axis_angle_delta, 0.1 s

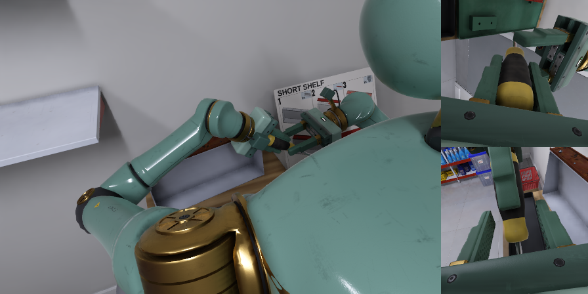R 378 -39 1121, -6 97 -25, 100 6 1, 49. L 376 -18 1129, 5 -79 -61, 4 -61 79, 29. Base. Camera -80 230 1568, 74 -15 -66, -25 -97 -7

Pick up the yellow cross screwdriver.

right position: 0.0 0.0 0.0; rotation: -0.59 0.15 -0.80 0.1; gripper: 5.5
left position: 0.0 0.0 0.0; rotation: -0.46 -0.87 -0.17 0.1; gripper: 0.0
